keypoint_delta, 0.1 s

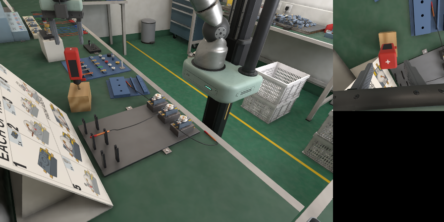R -301 247 686, 0 100 0, 97 0 25, 62. Base. Camera 503, 5 60 80, 100 -8 0

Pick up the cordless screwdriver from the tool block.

R499529501500500500500499500 B500500500
